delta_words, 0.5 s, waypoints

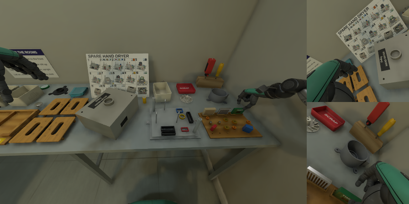R 503 393 422, -1 100 1, -4 -1 100, 18, tips 15 24 124, 15 70 126, 6 44 74, -10 40 66, -22 39 60. L -375 168 260, 0 100 0, 3 0 -100, 96, tips 15 12 123, 21 -106 124, 4 -106 125, -13 -107 122, -28 -104 102. Base. Camera 479, 0 66 75, 100 0 0

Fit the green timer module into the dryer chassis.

R right 4 down 29 near 1 tipright 1 close 11t500508500i500491500m500500500r500500500l500500500 L right 0 B500500500
